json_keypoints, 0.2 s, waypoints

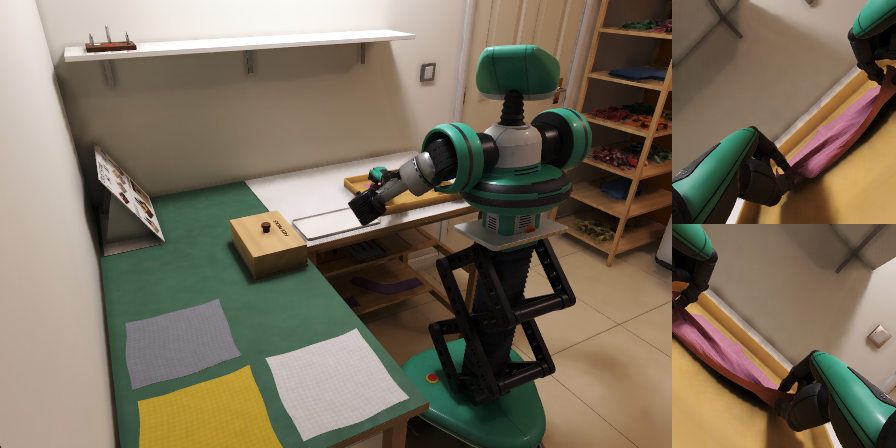R 635 -98 36, 57 1 -82, 81 15 56, 0, tips 13 38 123, 18 53 124, 6 44 66, -10 42 58, -22 41 52. L 627 104 37, 56 2 -83, -82 12 -56, 0, tips 15 -39 123, 16 -55 124, 7 -45 65, -10 -41 58, -22 -41 52. Base. Camera -956 1000 815, 81 -36 -47, -41 -91 0
{"right": {"points": [566.4, -99.4, 135.1, 626.5, -99.5, 30.7, 642.7, -96.4, 42.0], "thumb": [13.0, 37.9, 123.0], "index": [18.1, 52.8, 124.1], "middle": [6.5, 43.8, 65.8], "ring": [-10.0, 42.2, 57.8], "little": [-21.7, 40.7, 52.2]}, "left": {"points": [559.1, 101.6, 136.2, 618.6, 105.4, 31.6, 635.1, 103.0, 42.7], "thumb": [15.1, -39.1, 123.0], "index": [16.4, -54.8, 124.1], "middle": [6.8, -44.7, 64.7], "ring": [-9.6, -41.2, 58.2], "little": [-21.8, -40.5, 52.3]}, "base": [0.0, 0.0, 0.000]}

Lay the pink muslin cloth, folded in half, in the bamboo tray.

{"right": {"points": [565.1, -99.4, 134.8, 616.7, -101.1, 24.6, 649.9, -94.8, 47.7], "thumb": [14.9, 20.9, 124.0], "index": [14.1, 72.8, 125.1], "middle": [6.5, 43.8, 71.8], "ring": [-10.0, 40.2, 64.8], "little": [-21.7, 39.7, 56.2]}, "left": {"points": [558.4, 101.7, 136.1, 609.4, 106.7, 25.7, 642.8, 101.8, 48.4], "thumb": [15.1, -21.1, 124.0], "index": [15.4, -72.8, 125.1], "middle": [5.8, -44.1, 72.4], "ring": [-9.6, -40.2, 65.2], "little": [-21.0, -39.5, 58.8]}}
